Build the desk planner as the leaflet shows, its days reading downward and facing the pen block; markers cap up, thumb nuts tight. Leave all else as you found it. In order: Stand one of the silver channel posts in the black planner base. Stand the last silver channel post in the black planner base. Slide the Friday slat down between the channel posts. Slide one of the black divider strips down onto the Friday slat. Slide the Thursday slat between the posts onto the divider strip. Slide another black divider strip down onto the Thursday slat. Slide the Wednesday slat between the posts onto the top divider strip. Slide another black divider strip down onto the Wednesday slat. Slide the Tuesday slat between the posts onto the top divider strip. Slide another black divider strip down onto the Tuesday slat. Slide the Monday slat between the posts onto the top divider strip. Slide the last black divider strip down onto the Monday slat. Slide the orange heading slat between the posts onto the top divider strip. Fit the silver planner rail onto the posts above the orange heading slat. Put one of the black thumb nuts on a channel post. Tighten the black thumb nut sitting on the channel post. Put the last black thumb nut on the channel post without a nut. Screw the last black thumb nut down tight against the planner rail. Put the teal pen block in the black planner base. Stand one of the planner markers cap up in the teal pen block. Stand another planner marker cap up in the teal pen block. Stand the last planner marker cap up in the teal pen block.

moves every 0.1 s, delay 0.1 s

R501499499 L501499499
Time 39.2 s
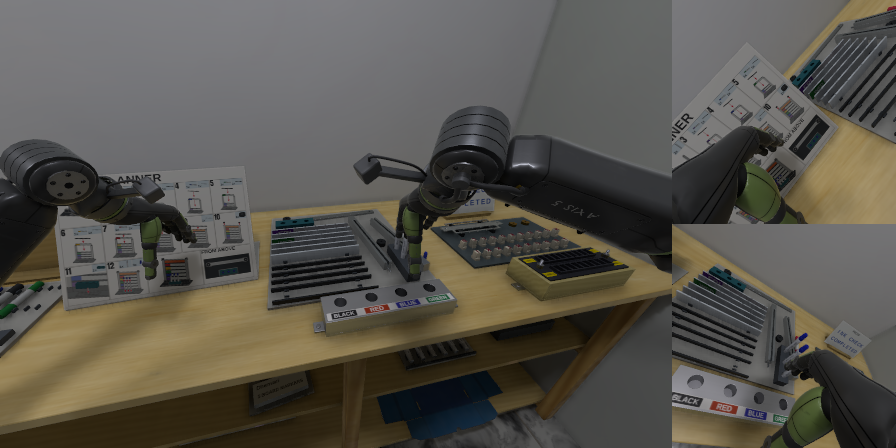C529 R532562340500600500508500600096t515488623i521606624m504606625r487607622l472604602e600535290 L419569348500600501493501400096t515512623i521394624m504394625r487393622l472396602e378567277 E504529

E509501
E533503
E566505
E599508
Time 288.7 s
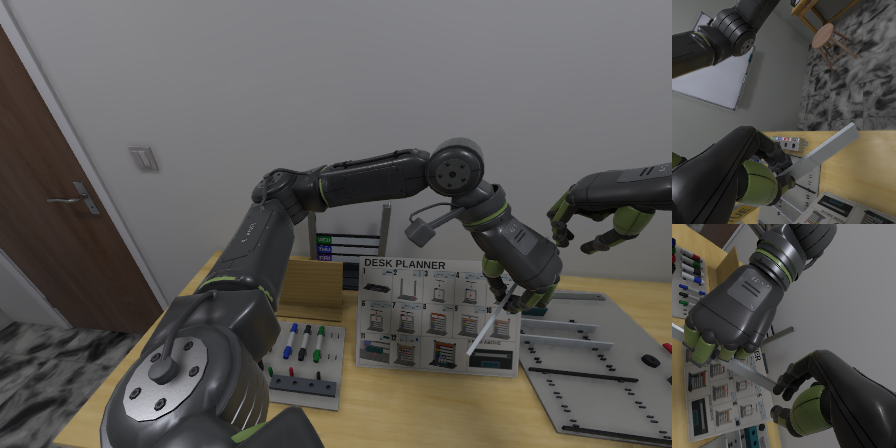C532 R594553322522595521443495582011t514534625i524560626m506560625r490541566l478540559e601544231 L565571314527594520438501579000t515459624i523445625m507446626r490458556l478458551e474549352 E553531

R536497476499527507500 L494500511499493498500
R533504479499530508500 L489501522498488497500
R532511481499531508500 L484501532498482496500
R531525482499529507500 L481502541498476494500
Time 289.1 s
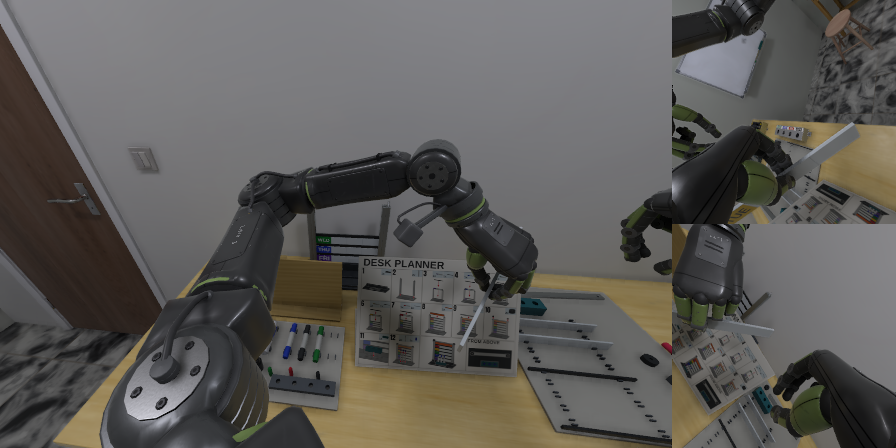C531 R609553312518598512480492598011t514533625i524560626m506560625r490541566l478540559e607544220 L561572322527594522427505569000t515459624i523445625m507446626r490458556l478458551e467550353 E553531

R528541483499526506500 L479503547497472493500
R523552486499521505500e509527480 L477503551497470492500
R518557489500516504500e507528482 L477503553497470492500e461505489
R515560490500514504500e505530484 L476504553497469493500t508451463i494527484m497527481r500499499e465501488
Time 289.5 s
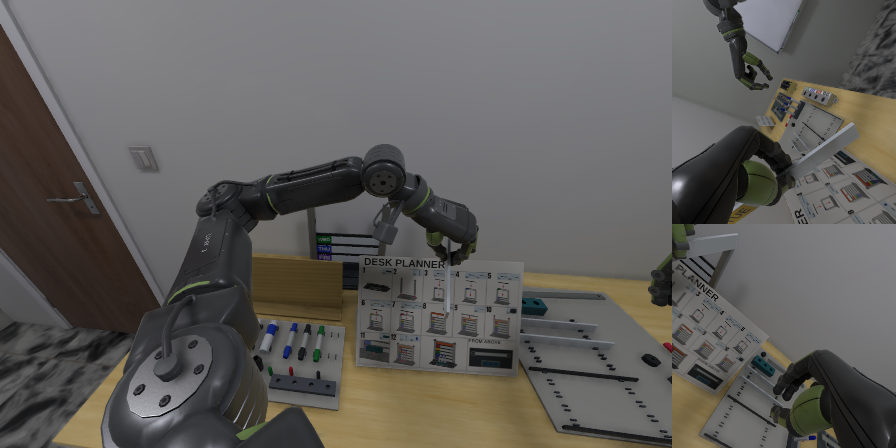C531 R621571306512599505517493598011t514534625i524560626m506560625r490541566l478540559e612551211 L552573344526592529407517532000t515459624i523445625m507446626r490458556l478458551e449553350 E553531

R513559491500513503500 L477502553498469492500
R513562491499512503500 L477505553497469492500
R514559491500512503500 L477503553497469493500
R514560491500513503500 L477503554497469493500
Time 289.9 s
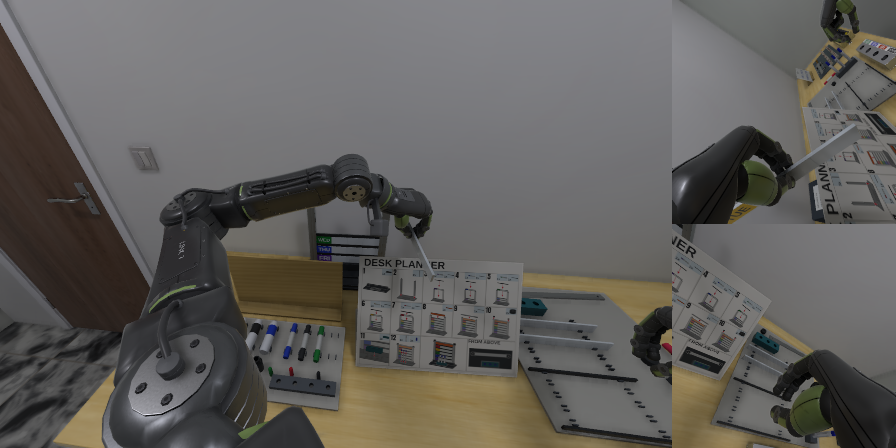C531 R627599302508600502536495593011t514534625i524560626m506560625r490541566l478540559e614566204 L542576368522591535405528486000t515459624i524446625m506446626r490457556l478458551e435556345 E553531

R514559491500512503500 L477503553497469493500
R514560491500512503500e494527496 L477503554497469492500
R514560491500513503500e493525498 L478502554498469492500
R512553492500512503500e493521501 L478503553498469493500
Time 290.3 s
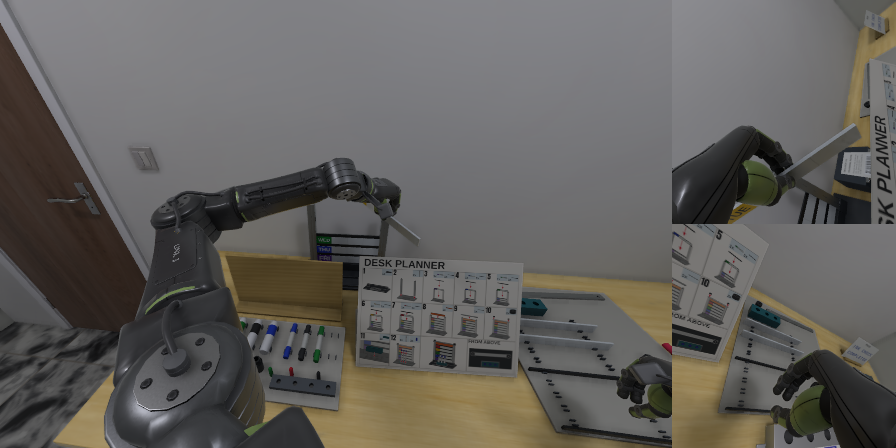C531 R633626299503600501553498585011t514534625i524560626m506560625r490541566l478540559e612579201 L531578393516591538426536444000t515459624i524446625m506446626r490457556l478458551e432557343 E553531

R510546492500509502500 L478503553497469493500
R507533494500507501500 L478503552497469493500
R504523496500505501500 L479502551497470493500
R502510498 L482501543498475494500e523499510
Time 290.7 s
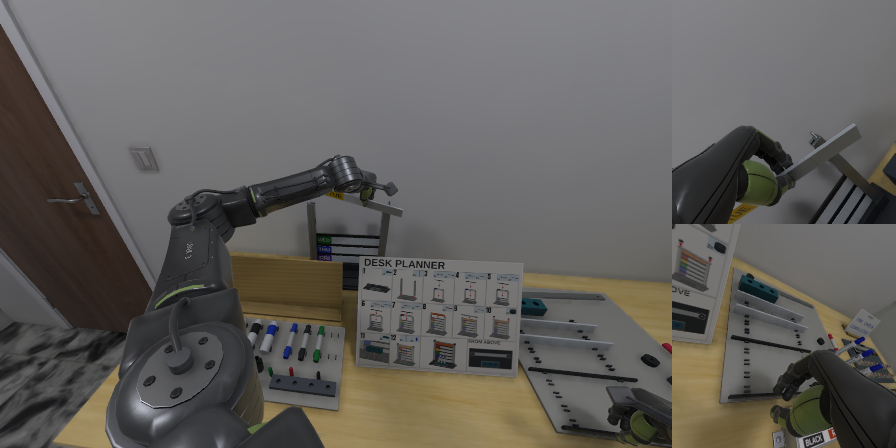C531 R636645296500600500564500577011t514534625i524560626m506560625r490541566l478540559e609587201 L521580417508592539463539415000t515459624i524446625m506446626r490457556l478458551e437557345 E553531

R501502498 L486501534499479495500e522498508
L490500524499485497500
L493501515499490498500
L497499507500495499500
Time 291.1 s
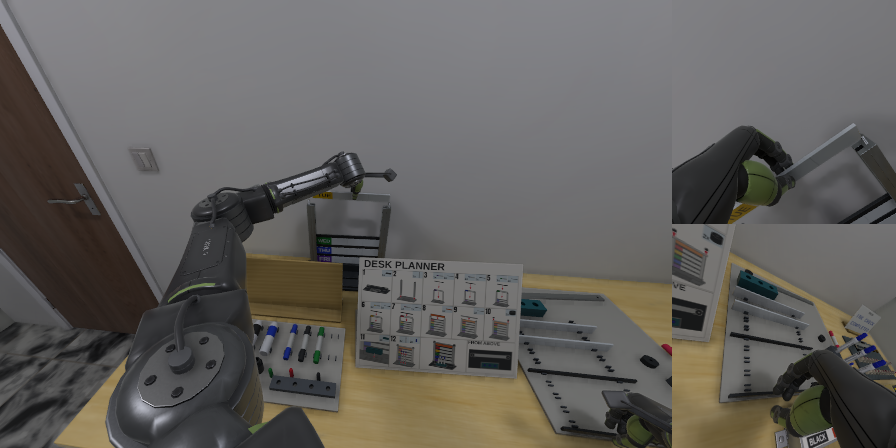C532 R637648296500600500564500577011t514533625i524560626m506560625r490541566l478540559e608589202 L515582431503593537491538408000t515459624i524446625m506446626r490457556l478458551e445558349 E553531

hold
hold
hold
hold
L500500496504500500500
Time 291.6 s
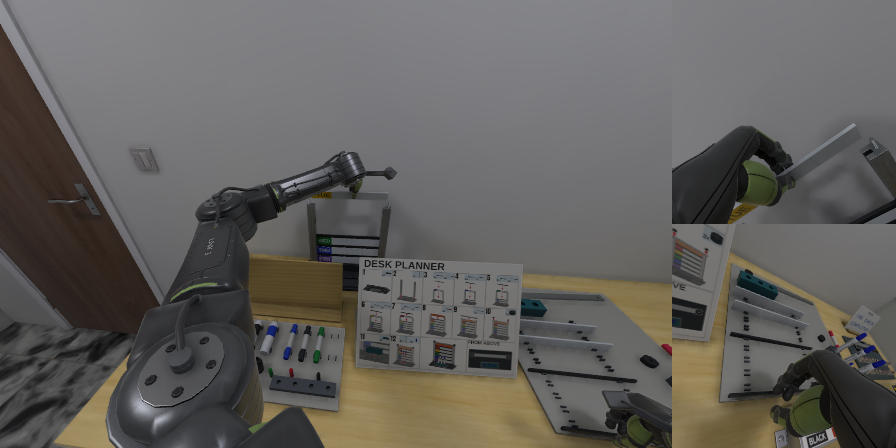C531 R637647296500600500564500577011t514534625i524560626m506560625r490541566l478540559e608589202 L515582433503593538494538408000t515459624i524446625m506446626r490457556l478458551e447558349 E553531

L499503495508501500500
L498505494512501501500t508451464
L497505493513501501500
L498504493512502500500
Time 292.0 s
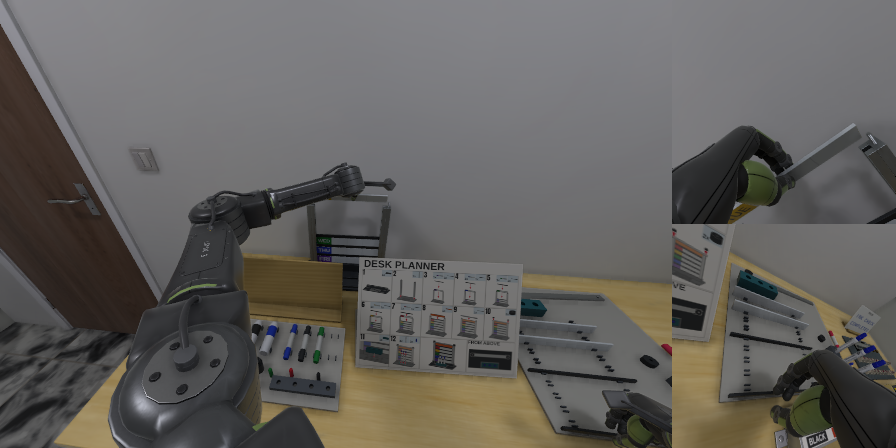C531 R637647296500600500564500577011t514534625i524560626m506560625r490541566l478540559e608589202 L514584431502587550492550414000t515459624i524446625m506446626r490457556l478458551e444559348 E553531

L499504495510502500500
L500505496
L500505498502500500500
L499504499
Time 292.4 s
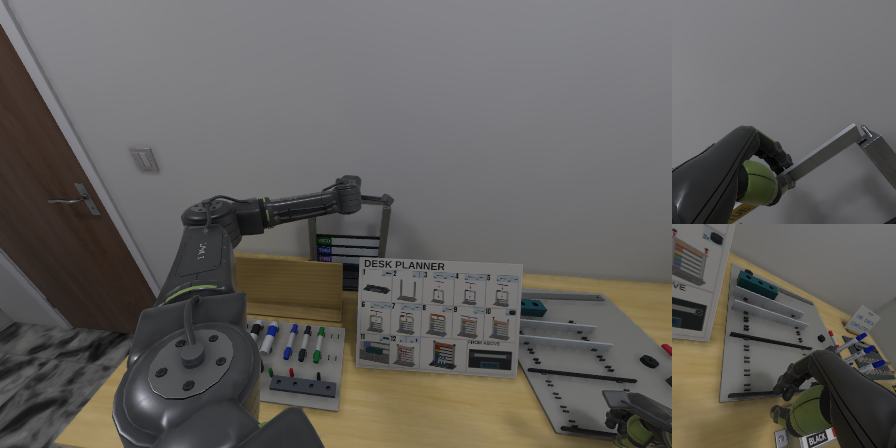C531 R637647296500600500564500577011t514533625i524560626m506560625r490541566l478540559e608589202 L514586431503581559491559420000t515459624i524446625m506446626r490457556l478458551e440561347 E553531

L500504498
L502502498
L504501498
L503501498500500499500
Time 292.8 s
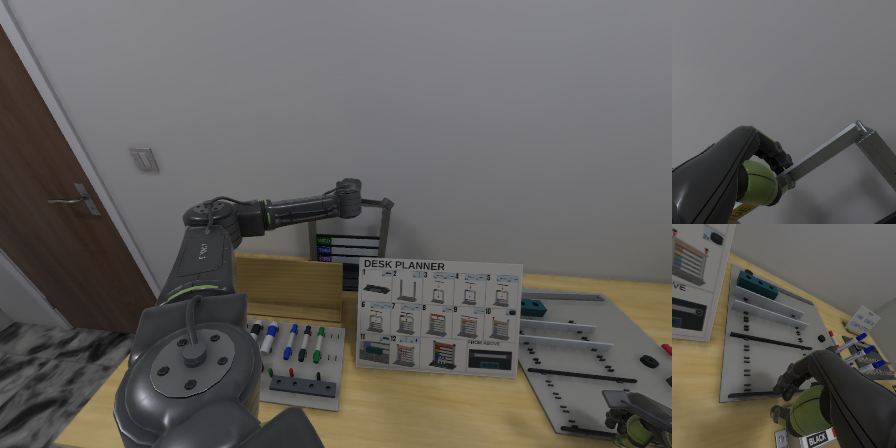C531 R637647296500600500564500577011t514534625i524560626m506560625r490541566l478540559e608589202 L514588431503580559491559420000t515459624i524446625m506446626r490457556l478458551e441561347 E553531

L501501498500500498500
L499501498499500498500
L498500499497500498500
L498499501493500499500
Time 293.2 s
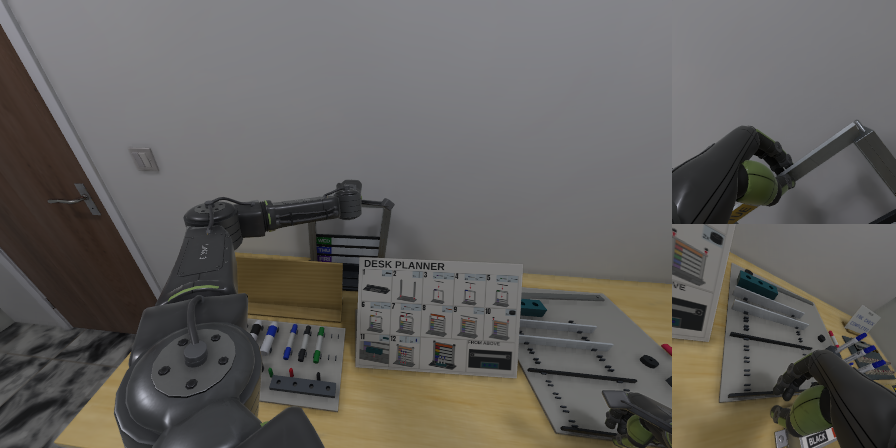C531 R637647296500600500564500577011t514534625i524560626m506560625r490541566l478540559e608589202 L515589430505581558492559419000t515459624i524446625m506446626r490457556l478458551e441562347 E553531

L498499502488499501500
L499499503484500502500
L500499504482500502500
L499500505482500502500
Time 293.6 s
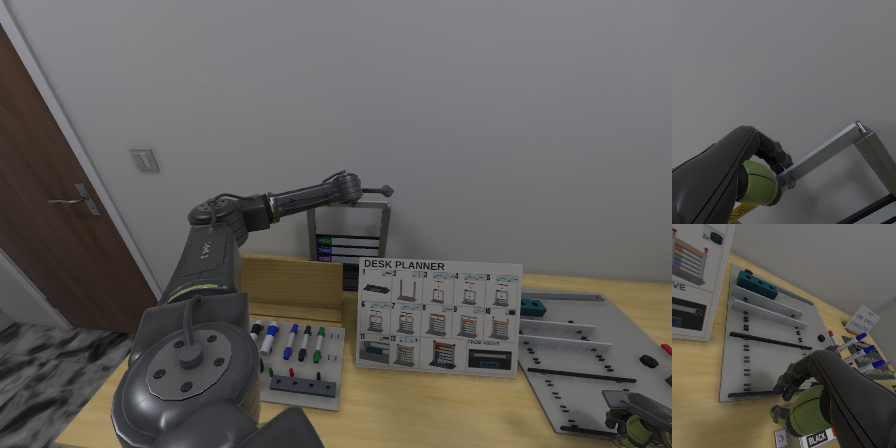C531 R637647296500600500564500577011t514534625i524560626m506560625r490541566l478540559e608589202 L514589432504591542492542410000t515459624i524446625m506446626r490457556l478458551e443561348 E553531

L500500504483500502500
L500500501489500501500
hold
Lt508451465i493528484
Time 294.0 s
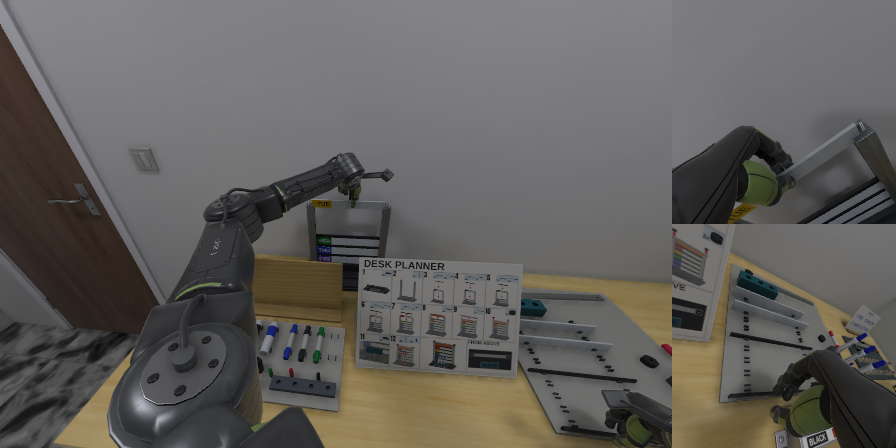C532 R637647296500600500564500577011t514534625i524560626m506560625r490541566l478540559e608589202 L514590432503597523491523403000t515459624i524446625m506446626r490457556l478458551e450559350 E553531

hold
hold
hold
hold
L500500500495500500500
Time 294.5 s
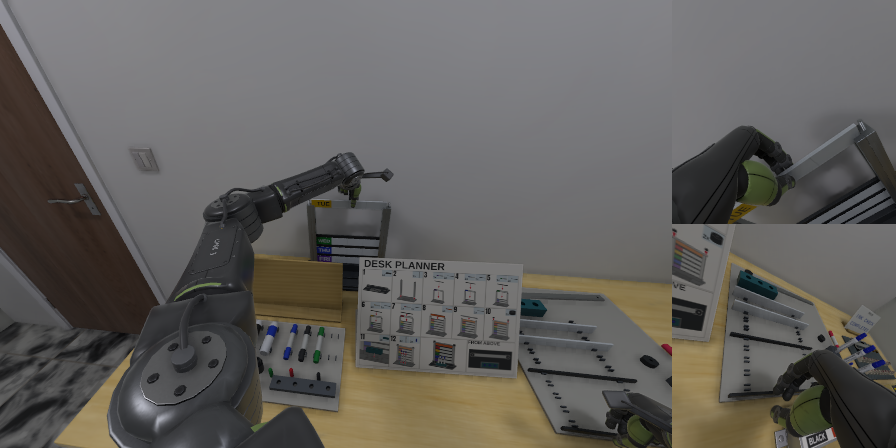C531 R637647296500600500564500577011t514534625i524560626m506560625r490541566l478540559e608589202 L514590432503597523492523403000t515459624i524446625m506446626r490457556l478458551e450559350 E553531

Re500500502 L500502502490500501500e516494504
L500507502489500501500
L500513501490500501500
L500525500494500500500
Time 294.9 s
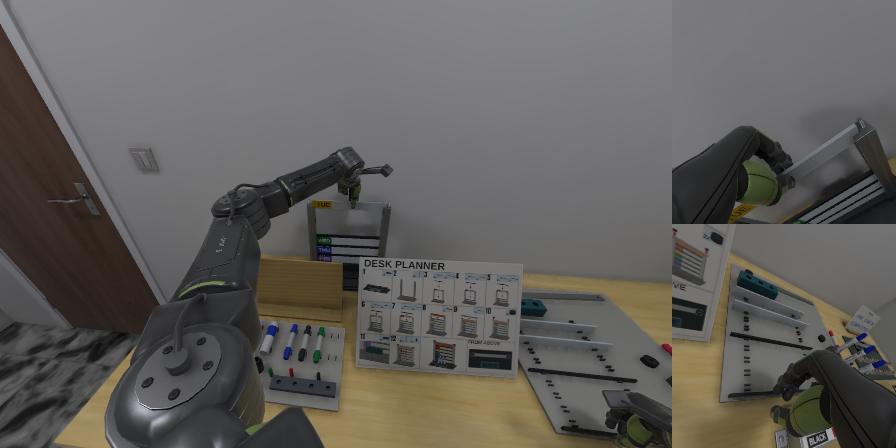C532 R637647296500600500564500577011t514534625i524560626m506560625r490541566l478540559e608589202 L514592433502599512491512401000t515459624i524446625m506446626r490457556l478458551e454557351 E553531

L499535499498500500500
L499539498
L499537498
L500529498
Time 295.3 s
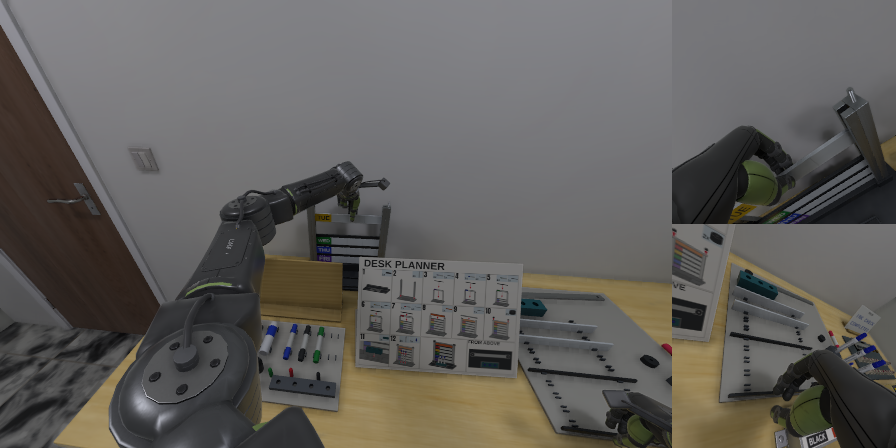C532 R637647296500600500564500577011t514534625i524560626m506560625r490541566l478540559e608589202 L514606433501600506491506401000t515459624i524446625m506446626r490457556l478458551e456561351 E553531

L500520498
L500513498
L499508498
hold
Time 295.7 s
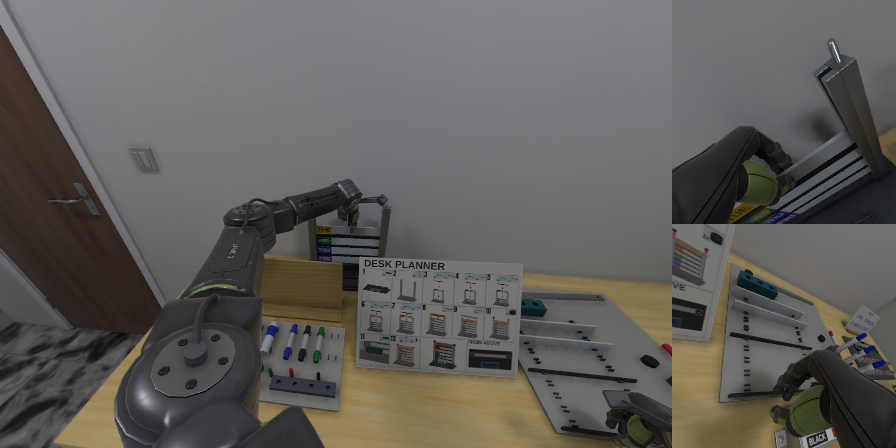C532 R637647296500600500564500577011t514534625i524560626m506560625r490541566l478540559e608589202 L514617433502600506491506401000t515459624i524446625m506446626r490457556l478458551e456565351 E553531

hold
hold
R499493499 Lt505461477i495522488m498522486
R499485499 Lt501485495i498508497m499508496
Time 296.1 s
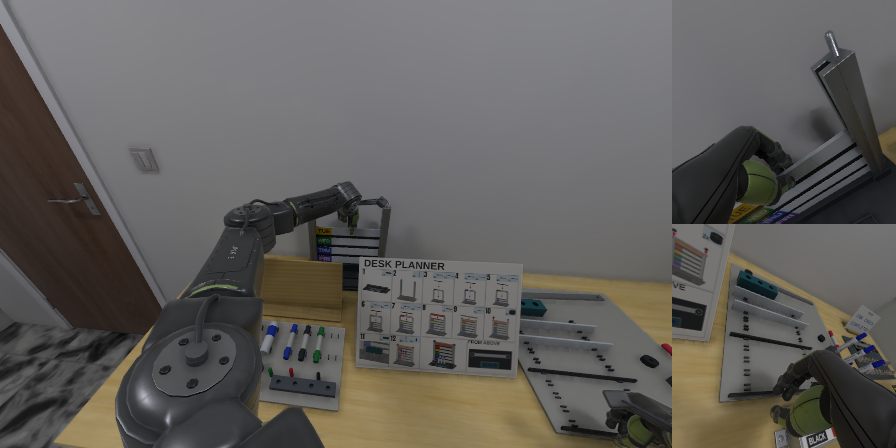C531 R637647296500600500564500577011t514534625i524560626m506560625r490541566l478540559e608589202 L514618433502600506491506401000t515459624i524446625m506446626r490457556l478458551e456565351 E553531

R500475499 Lt500501500i500499500m500499500
R499470498 Lt500503500i501497500m500497500
R499467498 Lt500504499i500495500m500495500
R500467499 L500498499t500507499i500493500m500494499r500500503l500501501
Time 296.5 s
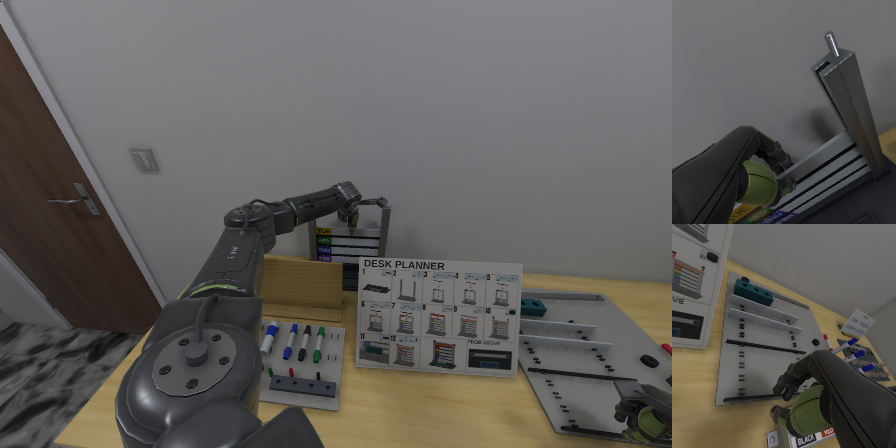C531 R637638296500600500564500577011t514533625i524560626m506560625r490541566l478540559e610585201 L514618433502600506491506401003t515462625i524444625m506444626r490457556l478458551e456565351 E553531

R500473499 L500490499t500505500i500495500m500496500r500501504l501502505
R500482498 L500482496t500502500i500500501m500499500r500502507l500501504
R500490498 L499478485i500502500m500501500r500501504l500501503
L499478472r500499503l500500502
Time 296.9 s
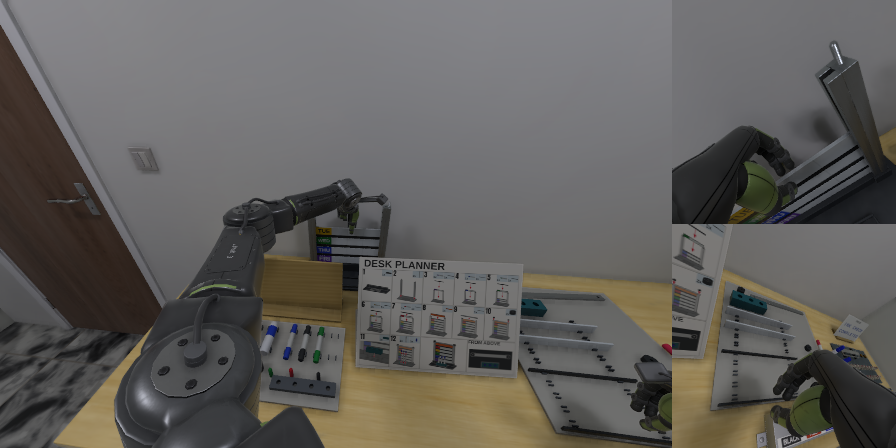C532 R637627296500600500564500576011t514534625i524560626m506560625r490541566l478540559e611580200 L514615433501600506491506401014t515467624i524438626m506439626r490459560l478460555e456564351 E553531

L498481459r500500502
L500483450500501500500l500500502
L506481446500502500500r500500502
L514478446499504500500r500500502l500500502
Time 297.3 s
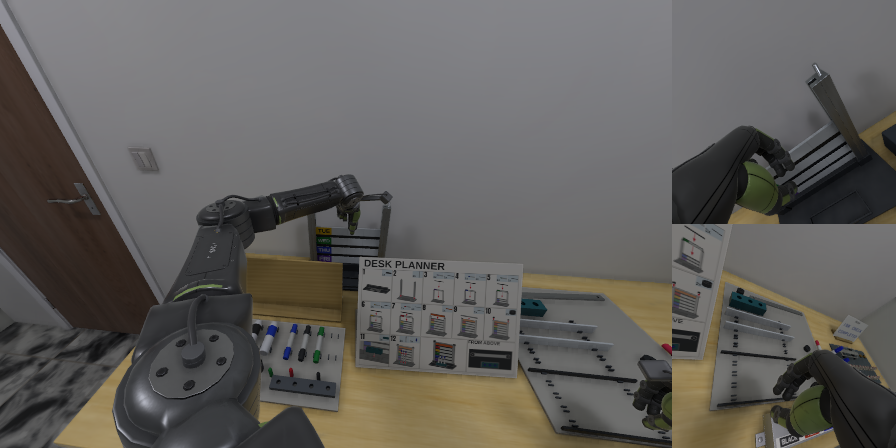C531 R637626296500600500564500577011t514534625i524560626m506560625r490541566l478540559e612580200 L514607417502600506491507401011t515466624i524440625m506440625r490459564l478460557e445561348 E553531

Re500501502 L520475448499505500500e499493500
L523473449499505501500r500501501l501500501e506493503
L523472449499505501500e511495504
L524473448498505500500l501501501e516495505
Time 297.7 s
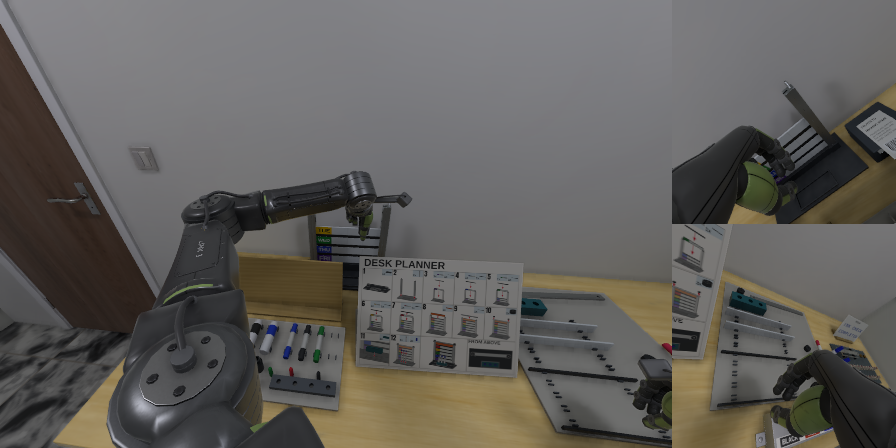C531 R637626296500600500564500577011t514534625i524560626m506560625r490541566l478540559e612580201 L521596395502600506485507401011t515467624i524440625m506440625r490459566l478460559e442558348 E553531

L526477447498506500500e522495507
L528481446499506501500e527495508
L530487447499506501500e533494508
L532493448499506500500e538495507
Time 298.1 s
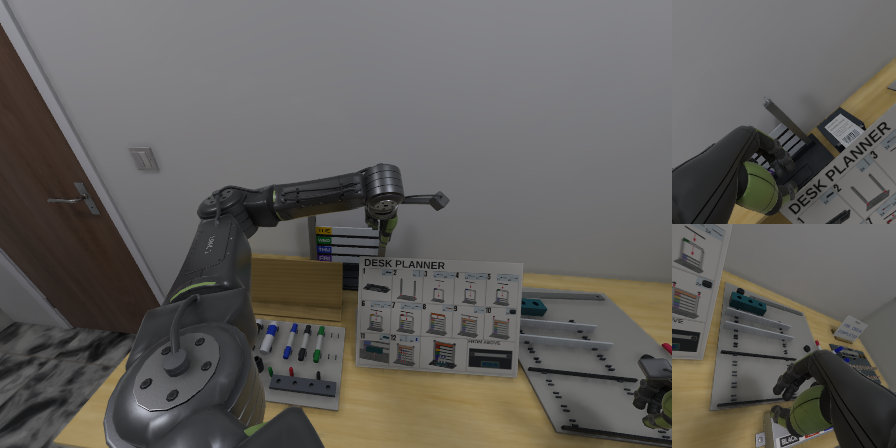C531 R637626296500600500564500577011t514534625i524560626m506560625r490541566l478540559e612580201 L532587373501600505477505403011t515467624i524440625m506440625r490460566l479461560e450556350 E553531

L534499449499507500500e541498506
L535504449499507501500e547499504
L536510451499507501500e550502501
L536516453499506500500e549504498
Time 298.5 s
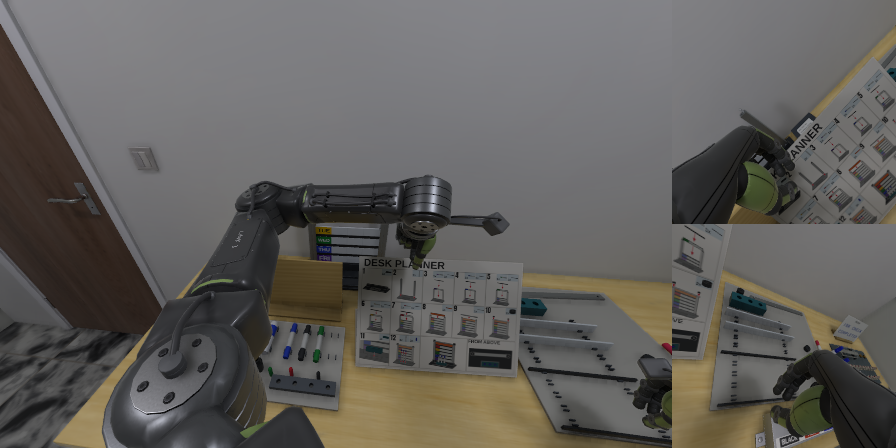C531 R637626296500600500564500577011t514534625i524560626m506560625r490541566l478540559e612580201 L547586351501600504467504406011t515467624i524440625m506440625r490460566l479461560e468555353 E553531

L536520456499506500500e548507495
L536521457499507500500e547499491
L536525458499506500500e547500488
L535526461500506500500e545508486
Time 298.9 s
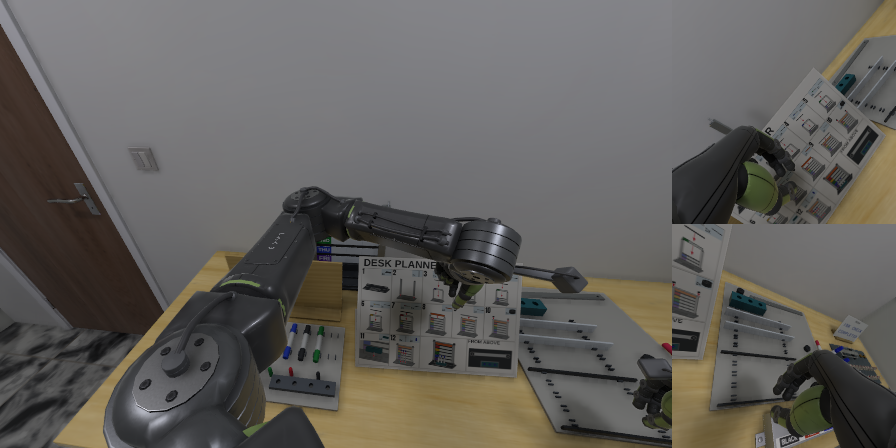C531 R637625296500600500564500577011t514534625i524560626m506560625r490541566l478540559e611580201 L563595331501600503458503409011t515467624i524440625m506440625r490460566l479461560e489555351 E553531

L535529462499506500500e544514482
L535533464499506500500e541517480
L535535467499506500500
L534537469500506500500
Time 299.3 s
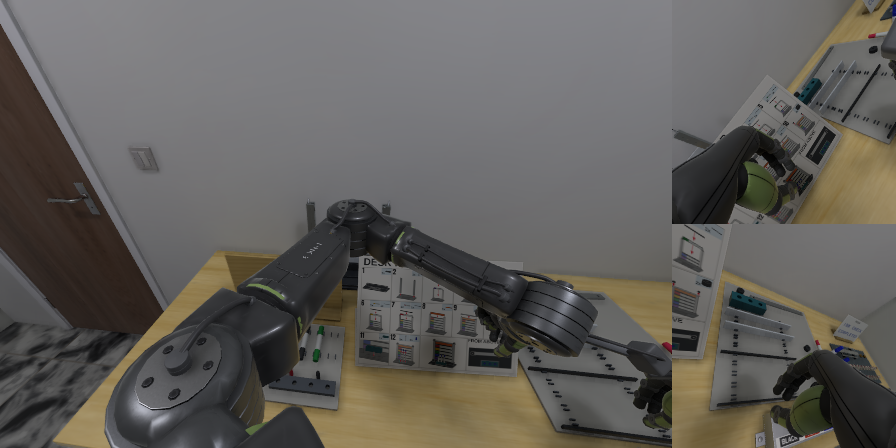C531 R637625296500600500564500577011t514534625i524560626m506560625r490541566l478540559e611580201 L579608315500600502450501413011t515467624i524440625m506440625r490460566l479461560e508560343 E553531

L533540471500506499500
L532541473499506499500
L531542475499506500500
L531542477500505500500
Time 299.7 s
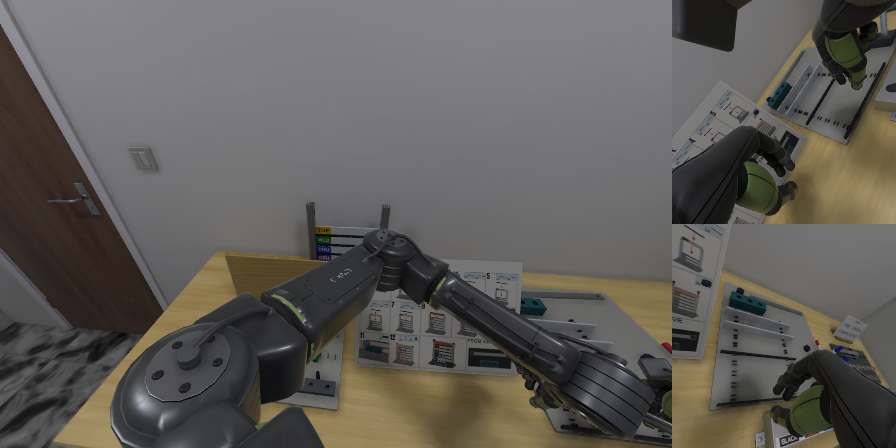C531 R637626296500600500564500577011t514534625i524560626m506560625r490541566l478540559e611580201 L594626302500600501443501418011t515467624i524440625m506440625r490460566l479461560e522570332 E553531

L529539479500505499500
L524534482500504499500
L517525487500503499500
L511516492
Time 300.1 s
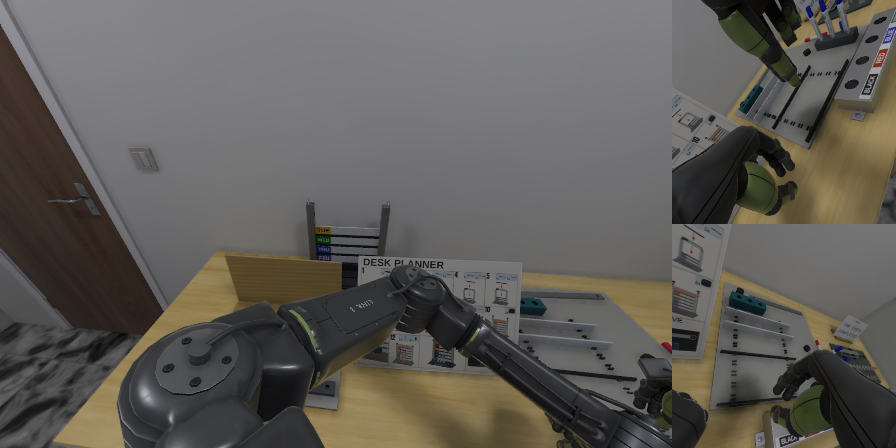C531 R637626296500600500564500577011t514534625i524560626m506560625r490541566l478540559e611580201 L607643293499600501437500422011t515467624i524440625m506440625r490460566l479461560e531580320 E553531

L505507497500501499500
hold
hold
hold
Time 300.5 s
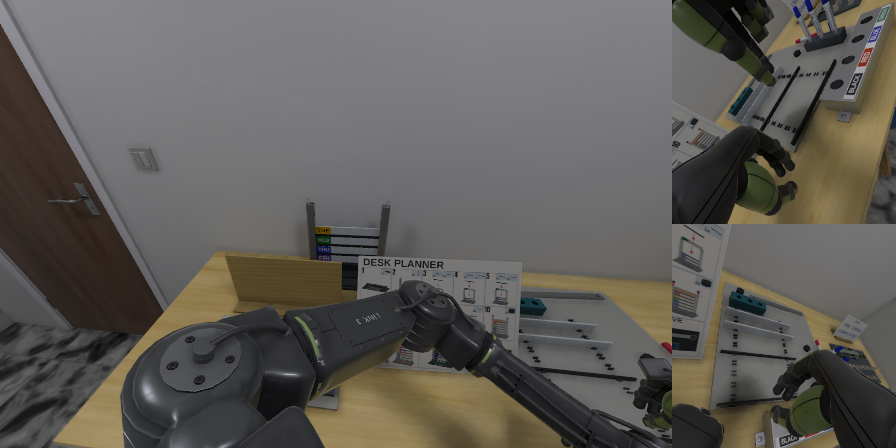C531 R637625296500600500564500577011t514534625i524560626m506560625r490541566l478540559e611580201 L610648290500600501435500424011t515467624i524440625m506440625r490460566l479461560e532583316 E553531

hold
R498499500 L498498501
R497499501 L498498502
hold
L498499501
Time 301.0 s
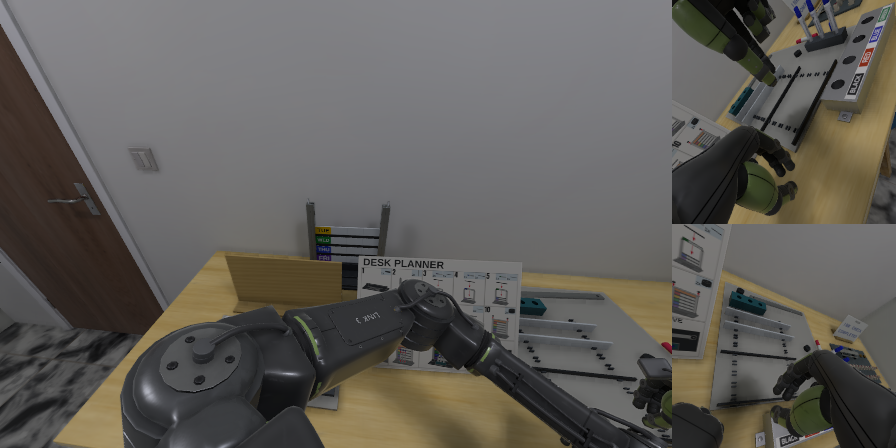C531 R636626296500600500564500577011t514534625i524560626m506560625r490541566l478540559e611580201 L610648291500600501435501424011t515467624i524440625m506440625r490460566l479461560e532583316 E553531

hold
hold
B502498502
B507491509
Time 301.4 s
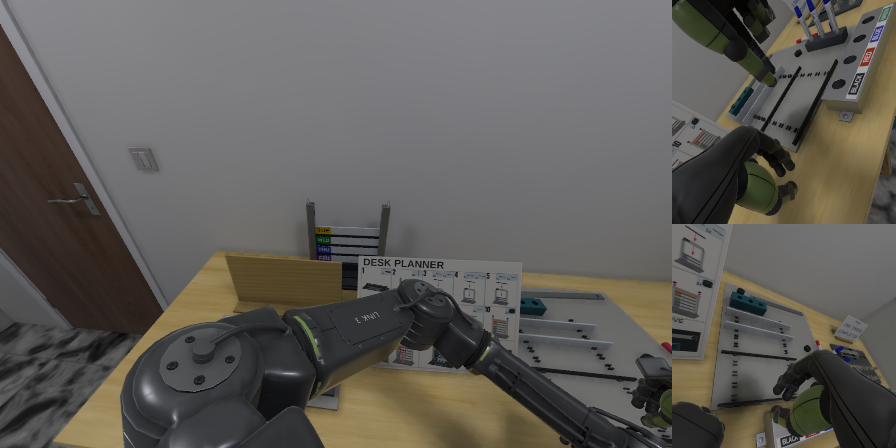C531 R636626296500600500564500577011t514533625i524560626m506560625r490541566l478540559e611580201 L610648291500600501435501424011t515467624i524440625m506440625r490460566l479461560e532583316 E553531

B516481519
B525471529
B533463537
B538458543
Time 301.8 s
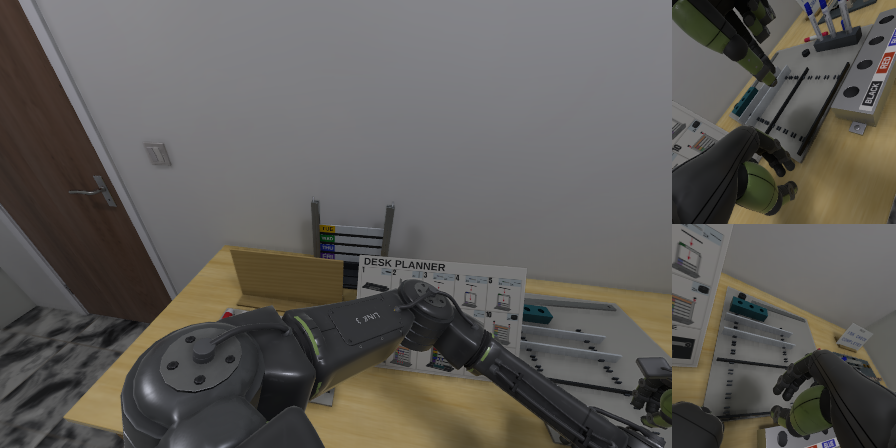C531 R637625297500600500564500577011t514533625i524560626m506560625r490541566l478540559e610580201 L611647291500600501435501424011t515467624i524440625m506440625r490460566l479461560e533583316 E553531

B540455546
B541455547
B539457545
B535461540
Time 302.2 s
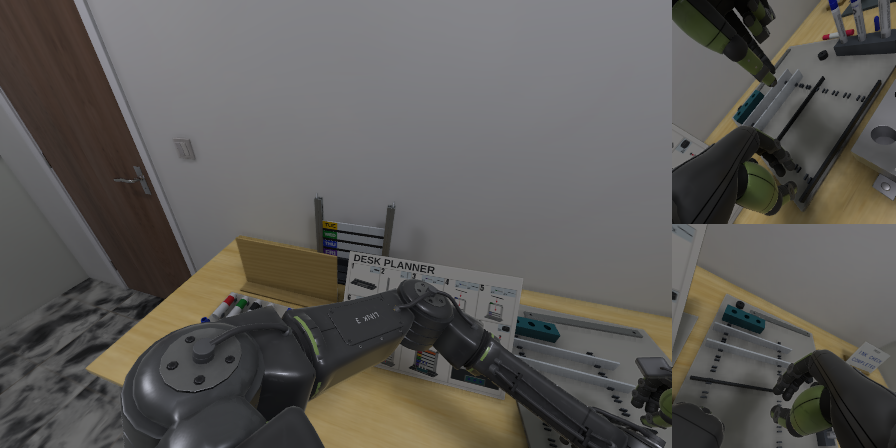C531 R636626297500600500564500577011t514534625i524560626m506560625r490541566l478540559e607580201 L610648291500600501435500424011t515467624i524440625m506440625r490460566l479461560e530583317 E553531

L497498501 B528467533
B520477524
B512487514
B505494506
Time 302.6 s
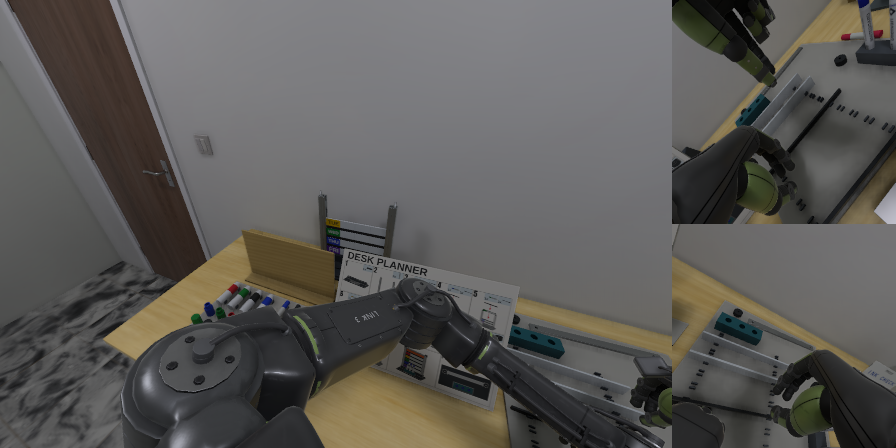C531 R635626297500600500564500577011t514534625i524560626m506560625r490541566l478540559e608580202 L608648291500600501435500424011t515467624i524440625m506440625r490460566l479461560e529583317 E553531

B503491507
B507481516
B513469527
L506502497500500501500 B518459535
